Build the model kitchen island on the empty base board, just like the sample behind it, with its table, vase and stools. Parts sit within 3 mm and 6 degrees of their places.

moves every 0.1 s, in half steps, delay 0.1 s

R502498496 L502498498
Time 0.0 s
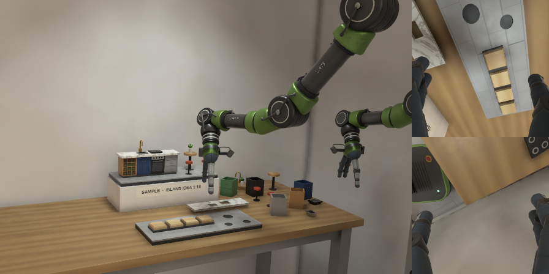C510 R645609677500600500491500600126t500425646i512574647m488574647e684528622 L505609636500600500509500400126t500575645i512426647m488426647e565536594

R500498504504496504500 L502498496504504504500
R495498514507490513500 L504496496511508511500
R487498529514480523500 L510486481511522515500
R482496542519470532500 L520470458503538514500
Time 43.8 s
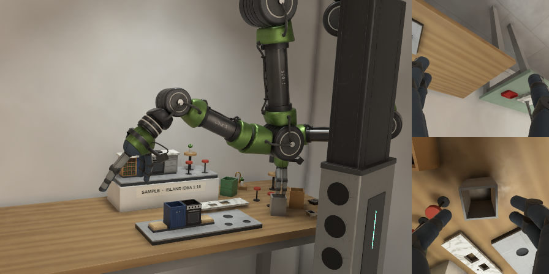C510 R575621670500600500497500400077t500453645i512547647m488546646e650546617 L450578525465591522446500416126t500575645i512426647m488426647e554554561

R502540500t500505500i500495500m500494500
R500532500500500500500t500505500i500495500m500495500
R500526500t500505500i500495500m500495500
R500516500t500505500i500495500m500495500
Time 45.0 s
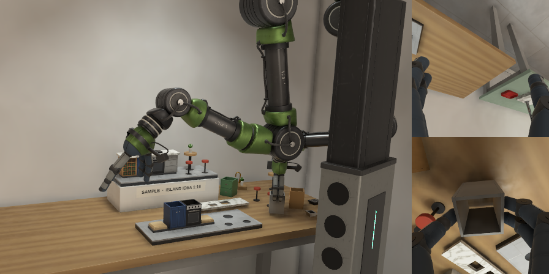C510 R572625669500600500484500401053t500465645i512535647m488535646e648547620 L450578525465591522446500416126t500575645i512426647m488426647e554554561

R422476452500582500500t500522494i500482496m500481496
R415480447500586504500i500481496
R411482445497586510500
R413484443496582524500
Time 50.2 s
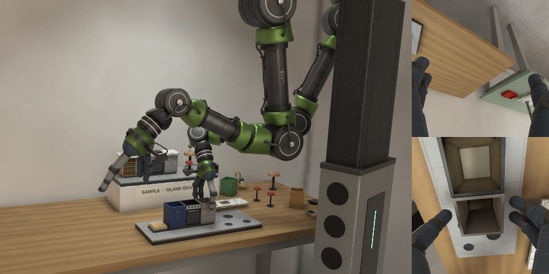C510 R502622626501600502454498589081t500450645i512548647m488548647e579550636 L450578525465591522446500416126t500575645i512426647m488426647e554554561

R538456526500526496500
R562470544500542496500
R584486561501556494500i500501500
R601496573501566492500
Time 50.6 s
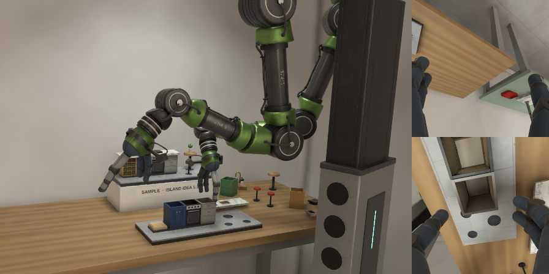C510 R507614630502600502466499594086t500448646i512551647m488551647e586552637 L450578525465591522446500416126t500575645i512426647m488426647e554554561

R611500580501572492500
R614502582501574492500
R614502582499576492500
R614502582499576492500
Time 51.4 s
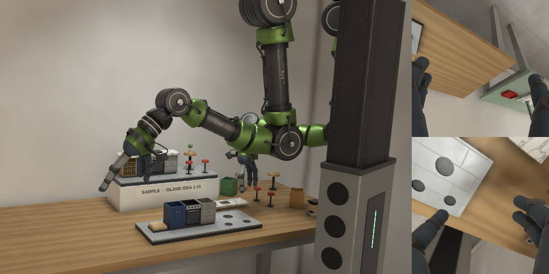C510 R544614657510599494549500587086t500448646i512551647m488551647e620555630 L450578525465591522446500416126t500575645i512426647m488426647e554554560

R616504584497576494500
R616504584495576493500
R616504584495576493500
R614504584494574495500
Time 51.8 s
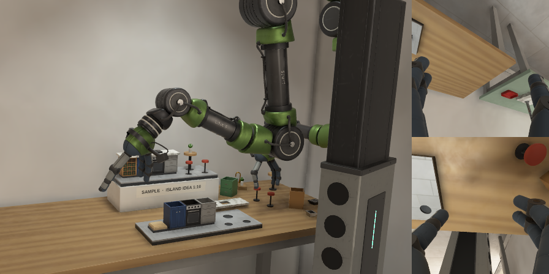C510 R564615671509599486582501557086t500448646i512551647m488551647e623554619 L450578525465591522446500416126t500575645i512426647m488426647e554554560

R612504582494572495500
R611504580494570497500
R601504575494564497500
R588504563496556498500
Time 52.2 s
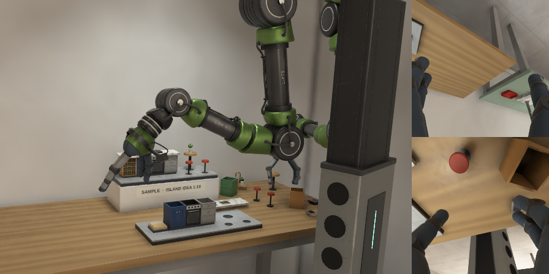C510 R583615684502598479599501517086t500448646i512551647m488551647e616554615 L450578525465591522446500416126t500575645i512426647m488426647e554554561

R569502551496544498500
R552502537498532498500
R534500524498520498500
R519500512
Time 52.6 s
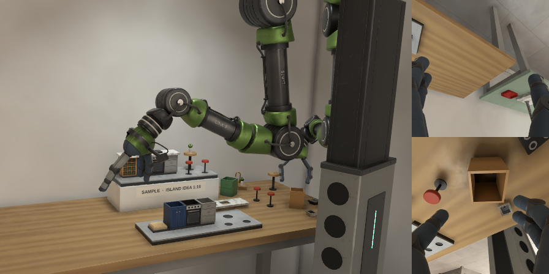C510 R595616694496597476599501488086t500448646i512551647m488551647e611554619 L450578525465591522446500416126t500575645i512426647m488426647e554554561

hold
hold
hold
R502512500t500503500i500497500m500497500
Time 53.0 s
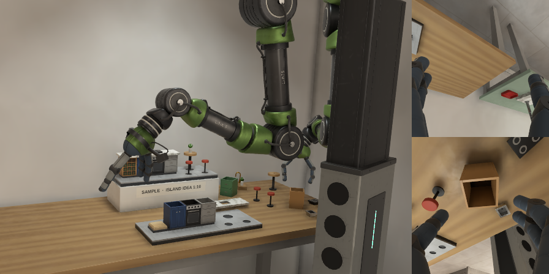C510 R597616695496597476599500483086t500448646i512551647m488551647e611555620 L450578525465591522446500416126t500575645i512426647m488426647e554554561

R502526502502500500500t500505500i500496500m500496500
R504542502t500502500i500497500m500497500
R504550502t500506500i500495500m500495500
R502548500t500500499i500499500m500499500
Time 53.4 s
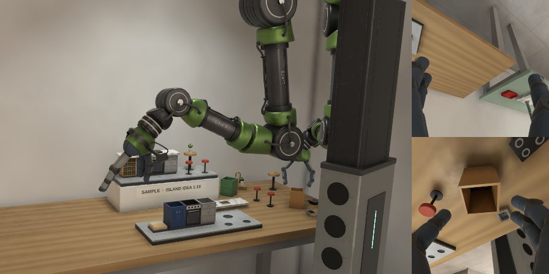C510 R598621696496597476599500483080t500451646i512548647m488548647e611555621 L450578525465591522446500416126t500575645i512426647m488426647e554554561

R502540500t500499500
R500530498i500502500m500502500
R500524500
R500516498m500501500
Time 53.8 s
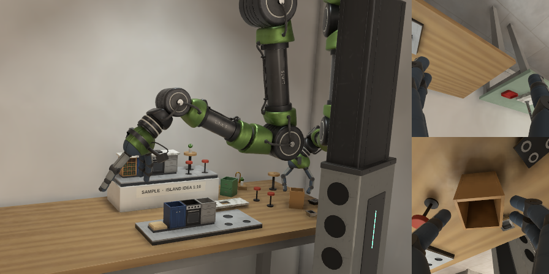C510 R598628696496597476599500483079t500451646i512547647m488547647e611555622 L450578525465591522446500416126t500575645i512426647m488426647e554554561

hold
hold
hold
Rt500504500i500496500m500496500
Rt500511500i500489500m500488500
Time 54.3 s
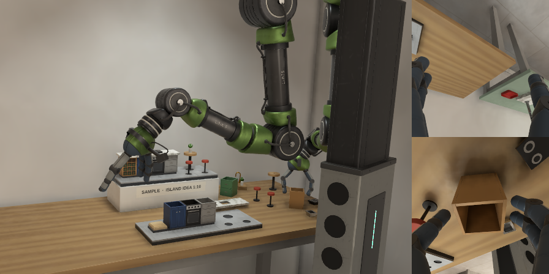C510 R598629696496597476599500484080t500451646i512548647m488548647e611555622 L450578525465591522446500416126t500575645i512426647m488426647e554554561

Rt500511500i500488500
Rt500512500i500488500m500488500
Rt500504500i500498500m500498500
Rt500507499i500495499m500495499
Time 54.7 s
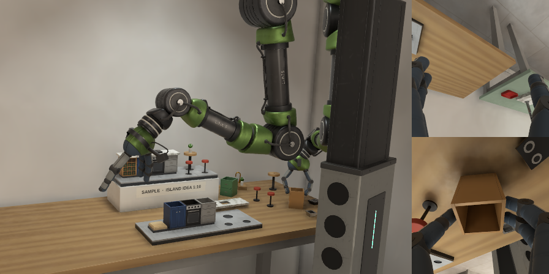C510 R598629696496597476599500484056t500463646i512536647m488536647e611555622 L450578525465591522446500416126t500575645i512426647m488426647e554554561

Rt500514497i500490498m500489498
Rt500522494i500483496m500482496
Ri500483496
Rt500522494i500481496m500480496
R502496500500498498500
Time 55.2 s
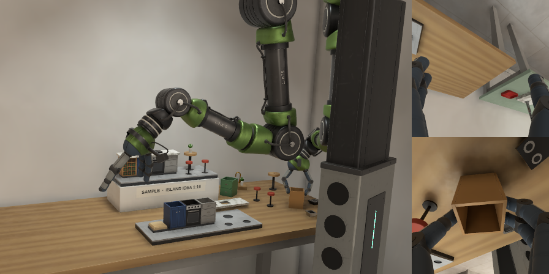C510 R598629696496597476599500484052t500466645i512535646m488535646e611555622 L450578525465591522446500416126t500575645i512426647m488426647e554554561

R500482500500490498500
R498466498500480500500
R489448491500462500500
R478436484500444500500
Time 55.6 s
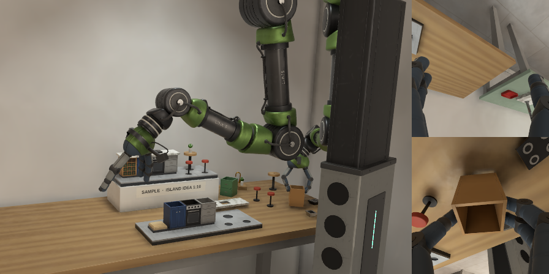C510 R597626695498597476600500491052t500466645i512535646m488535646e611555623 L450578525465591522446500416126t500575645i512426647m488426647e554554561

R459430472502428500500
R442432460506418501500
R425438446514414503500
R414444437519414506500
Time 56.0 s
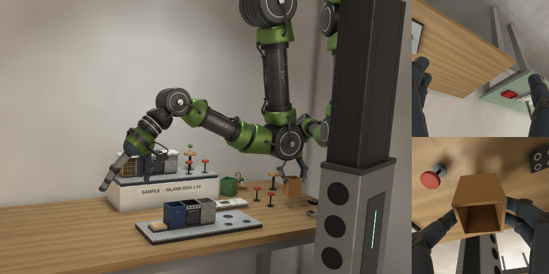C510 R590615691508598480595499532052t500466645i512535646m488535646e613555623 L450578525465591522446500416126t500575645i512426647m488426647e554554561

R408452432523416508500
R405460428525416511500
R407470430525414513500
R407476430525414515500
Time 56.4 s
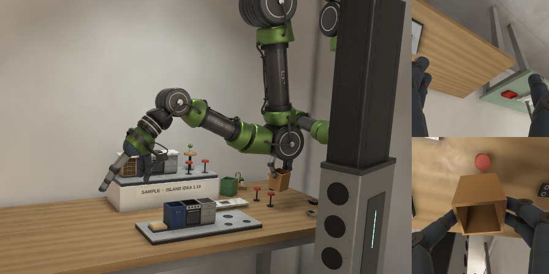C510 R575607680510600499567494574052t500466645i512535646m488535646e620554618 L450578525465591522446500416126t500575645i512426647m488426647e554554561

R408480432523414514500
R408482432523414514500
R410484435525414515500
R414486437524414517500
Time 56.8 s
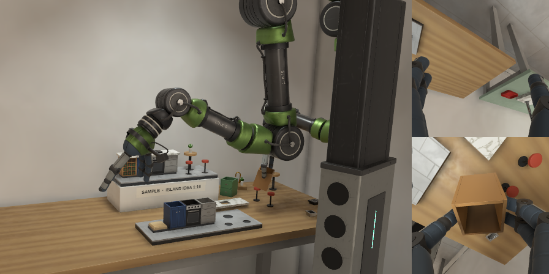C510 R559603669498599516524485596052t500466645i512535646m488535646e628553620 L450578525465591522446500416126t500575645i512426647m488426647e554554561

R418488439526414517500
R421488442526416517500
R427488444529416515500
R431488449531416513500
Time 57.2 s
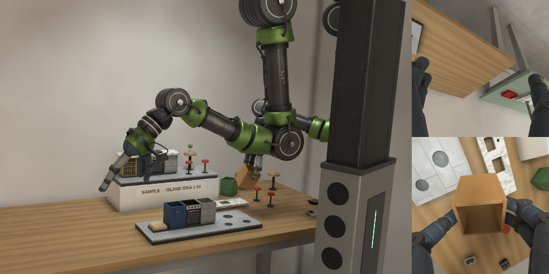C510 R544601659479594526477469592052t500466645i512535646m488535646e630554626 L450578525465591522446500416126t500575645i512426647m488426647e554554561

R435490451533416511500
R436490453535418510500
R438490456535418508500
R440490456536418506500
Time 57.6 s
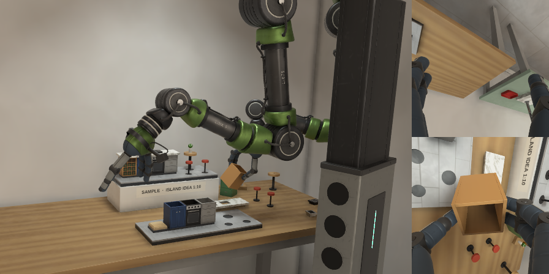C510 R532599651459587529440451563052t500466645i512535646m488535646e628554632 L450578525465591522446500416126t500575645i512426647m488426647e554554561

R442490458536418502500
R442490458538418500500
R442490460539418496500
R446490462537424492500
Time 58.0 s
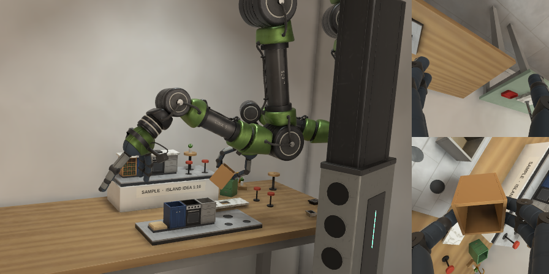C510 R521597644445580524421441516052t500466645i512535646m488535646e624555635 L450578525465591522446500416126t500575645i512426647m488426647e554554560

R462492474527446493500
hold
R496498496
hold
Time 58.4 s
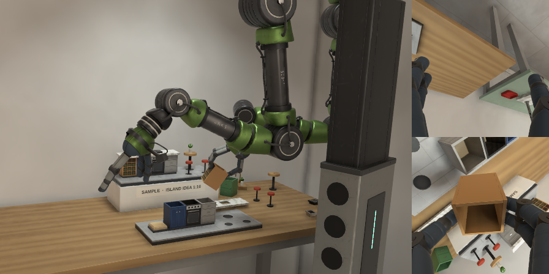C510 R514596640442579519419444483052t500466645i512535646m488535646e617556635 L450578525465591522446500416126t500575645i512426647m488426647e554554561

hold
hold
hold
R481494486515474495500
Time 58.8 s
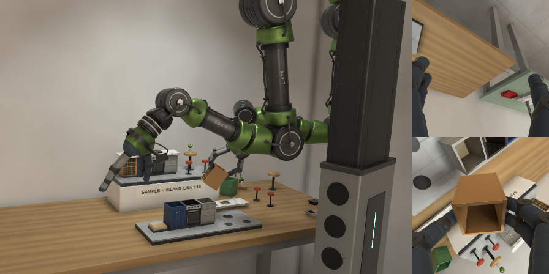C510 R514596640442579518419444483052t500466645i512535646m488535646e617556635 L450578525465591522446500416126t500575645i512426647m488426647e554554561

R459488472527448489500
R438484458536430480500
R428484453539426474500
R423484448537426468500
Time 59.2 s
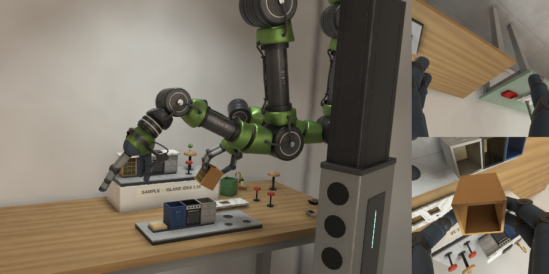C510 R507595635443581514424455453052t500466645i512535646m488535646e611556635 L450578525465591522446500416126t500575645i512426647m488426647e554554560

R417482445536426463500
R410482441530428457500
R402482436527428452500
R396484431523426454500
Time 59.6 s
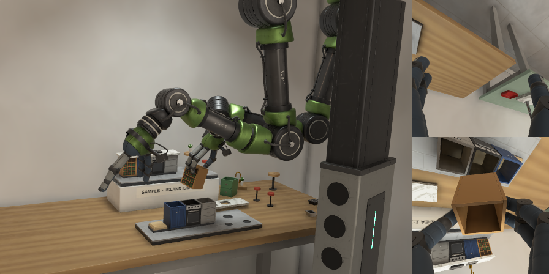C510 R493593625458590509446483417052t500466645i512535646m488535646e592553629 L450578525465591522446500416126t500575645i512426647m488426647e554554561

R396488431516422461500
R404496434511418475500
R414506441505414488500
R423520448502412498500
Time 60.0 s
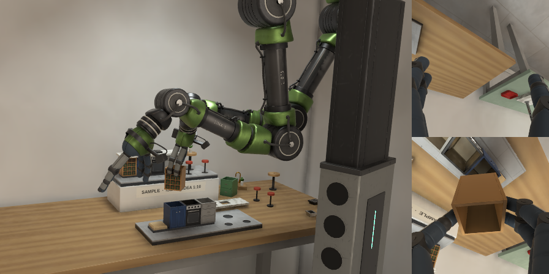C510 R475591613476597504487501401052t500466645i512535646m488535646e570545621 L449578525465591522446500416126t500575645i512426647m488426647e554554561

R432538455500412502500
R451562467498424502500
R470586479498440502500
R487596491498462502500
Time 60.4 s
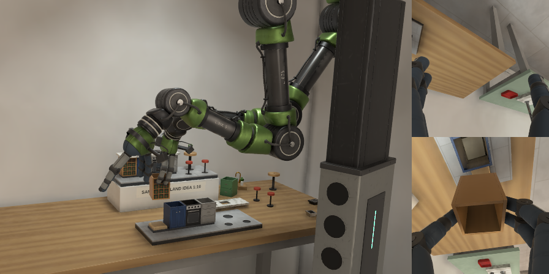C510 R464599606478597493535501406052t500466645i512535646m488535646e565541620 L450578525465591522446500416126t500575645i512426647m488426647e554554561

R496596498
R504580500
R506560501
R506532501
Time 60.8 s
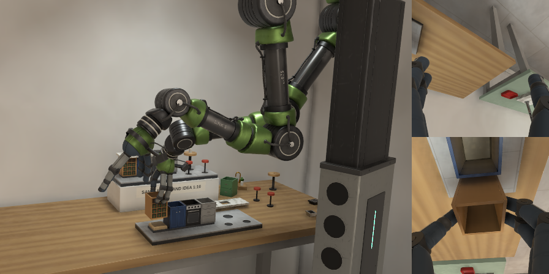C510 R462614605479597490547501412052t500466645i512535646m488535646e563540620 L450578525465591522446500416126t500575645i512426647m488426647e554554561

hold
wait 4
R504498500
hold
Rt500521495
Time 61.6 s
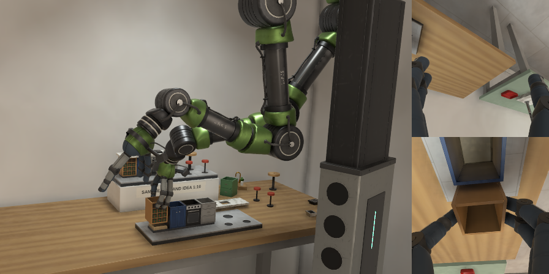C510 R462617605478597489546501411052t500466645i512535646m488535646e562540620 L450578525465591522446500416126t500575645i512426647m488426647e554554561

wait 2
R508502503
R512508505498500500500
R514512505
R512512503498500502500
R508512503
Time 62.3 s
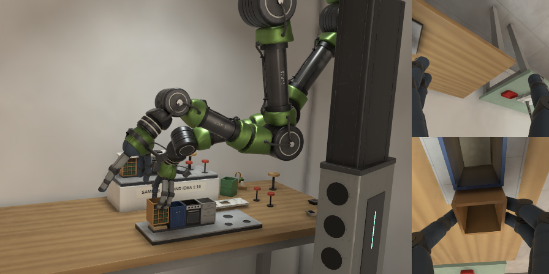C510 R464618606479597489546500411052t500466645i512535646m488535646e564541620 L450578525465591522446500416126t500575645i512426647m488426647e554554561

R504512500
R502512500
R502512500
R502512500
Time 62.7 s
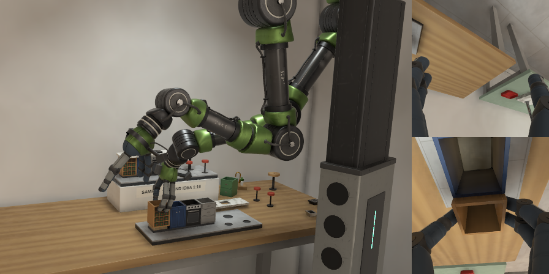C510 R464621606478597488546500411052t500466645i512535646m488535646e564541620 L450578525465591522446500416126t500575645i512426647m488426647e554554561

R502512500
R504508500
hold
hold
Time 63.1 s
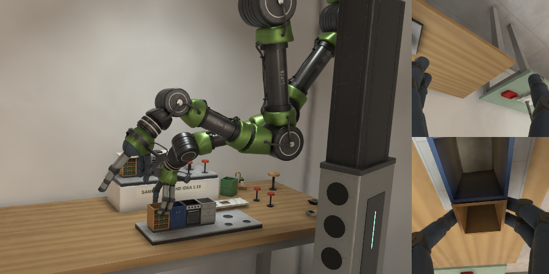C510 R464623606478597488546500411052t500466645i512535646m488535646e563540620 L450578525465591522446500416126t500575645i512426647m488426647e554554561

hold
R504498500500500498500t500511498i500490498m500490498
Rt500501500i500499500m500499500
Rt500499500i500502500m500501500
Rt500498500i500503500m500503500
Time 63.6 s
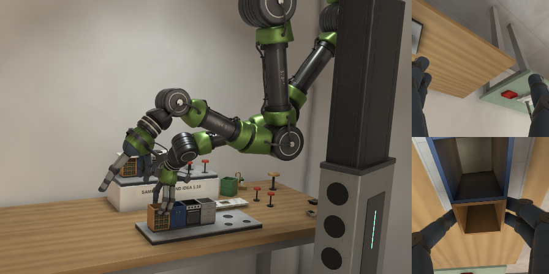C510 R464623606479597488546499411055t500464645i512536646m488536646e563540620 L450578525465591522446500416126t500575645i512426647m488426647e554554561

R502500500500500502500t500497500i500504500m500504500
R502496500t500492500i500507500m500508500
R502480500t500483500i500515500m500515500
R504462500t500479500i500520500m500520500
R507444507500500498500
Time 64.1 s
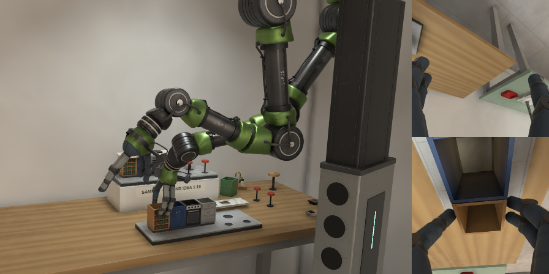C510 R464623606478597488546500411071t500456645i512544647m488544647e563541620 L450578525465591522446500416126t500575645i512426647m488426647e554554561

R513438515t500491500
R528442537502500496500
R546458561503500494500
R565474589505500492500
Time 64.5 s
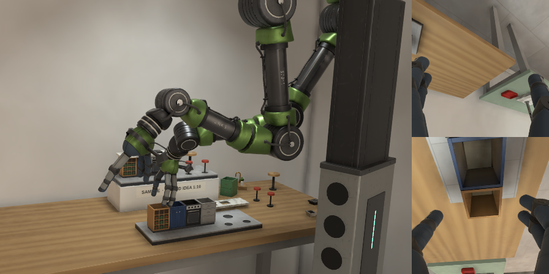C510 R466613608479597489546499411102t500440645i512559646m488559647e568544622 L450578525465591522446500416126t500575645i512426647m488426647e554554561

R576488606505500492500
R585500617505500490500
R588506621505498490500
R590510622505498490500
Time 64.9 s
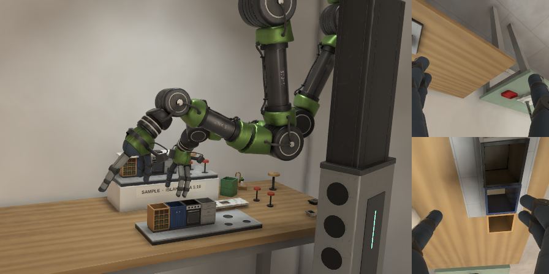C510 R477610625484598491546500411103t500439645i512559646m488559647e580550629 L450578525465591522446500416126t500575645i512426647m488426647e554554561

R590512622507500491500
R588512621507500491500
R588512621507500489500
R588514621507500489500
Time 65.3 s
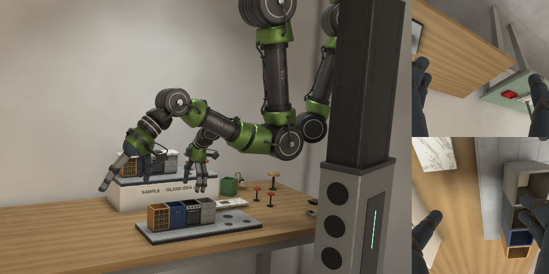C510 R492612646489599494547500412103t500439645i512559646m488559647e593554635 L450578525465591522446500416126t500575645i512426647m488426647e554554561

R586518619507500491500
R581524613505500490500
R576530602505500492500
R562538583505500492500
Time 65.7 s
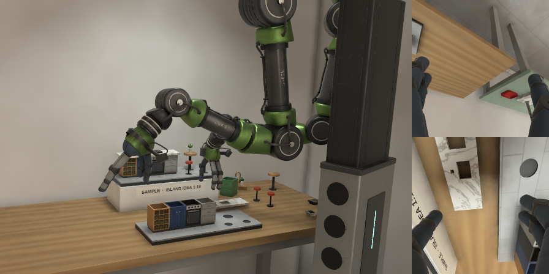C510 R507615667495600497547499412103t500439645i512559646m488559647e603555637 L450578525465591522446500416126t500575645i512426647m488426647e554554560

R550544563505500494500
R530544541505500494500
R520538522
R509524509
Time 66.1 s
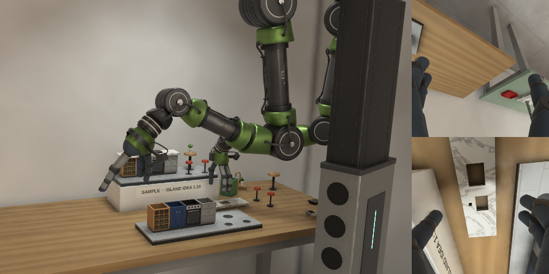C510 R516622679499600499547499412103t500439645i512559646m488559647e606555637 L450578525465591522446500416126t500575645i512426647m488426647e554554560

R506512503
hold
hold
hold
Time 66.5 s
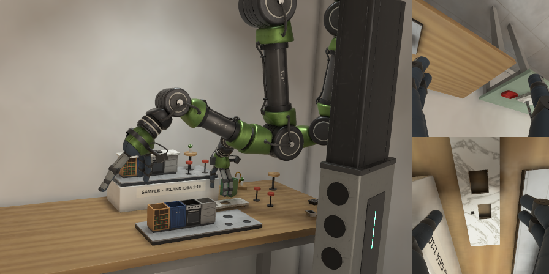C510 R517626680500600500547500412103t500439645i512559646m488559647e606555637 L450578525465591522446500416126t500575645i512426647m488426647e554554561

R500514498t500506500i500494500m500495500
R500530498502500500500
R500548498m500495500
R500556498t500506500i500494500m500495500
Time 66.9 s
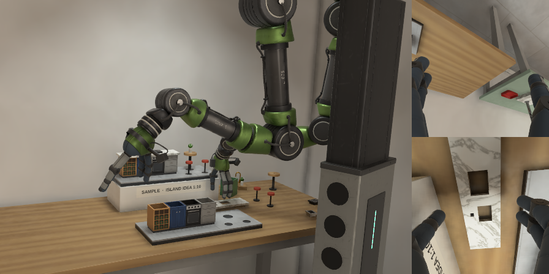C510 R517629680500600500547500412094t500444645i512555646m488555646e605555637 L450578525465591522446500416126t500575645i512426647m488426647e554554561

R500554498t500506500i500494500m500495500
R502546498t500506500i500494500m500495500
R502536500t500506500i500494500m500495500
R502528500t500506500i500494500m500495500
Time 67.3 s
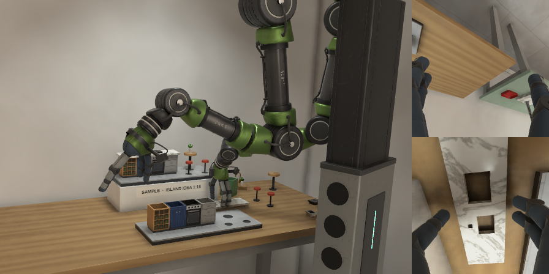C510 R516638680500600500547500412082t500450645i512548646m488550646e603555638 L450578525465591522446500416126t500575645i512426647m488426647e554554561

R502516500t500506500i500495500m500495500
Rt500505500i500495500m500495500
Rt500505500i500495500m500495500
Rt500501500i500499500m500495500
